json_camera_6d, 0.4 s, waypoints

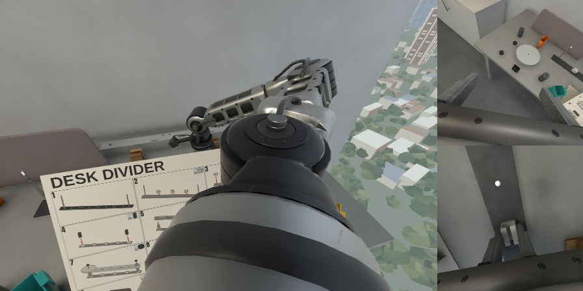R -53 92 656, 0 79 62, -26 -60 76, 23. L -482 230 -93, -51 24 83, 71 -44 56, 110. Base. Head -75 38. Camera 1251, 0 -79 -62
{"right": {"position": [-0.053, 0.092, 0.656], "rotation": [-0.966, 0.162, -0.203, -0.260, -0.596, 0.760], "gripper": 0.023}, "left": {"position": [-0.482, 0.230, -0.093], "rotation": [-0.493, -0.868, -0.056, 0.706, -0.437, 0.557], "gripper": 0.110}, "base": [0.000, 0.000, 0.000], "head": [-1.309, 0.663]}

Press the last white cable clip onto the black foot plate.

{"right": {"position": [-0.053, 0.093, 0.656], "rotation": [-0.966, 0.162, -0.203, -0.259, -0.596, 0.760], "gripper": 0.038}, "left": {"position": [-0.481, 0.231, -0.093], "rotation": [-0.493, -0.868, -0.057, 0.706, -0.437, 0.557], "gripper": 0.110}, "base": [0.000, 0.000, 0.000], "head": [-1.308, 0.663]}
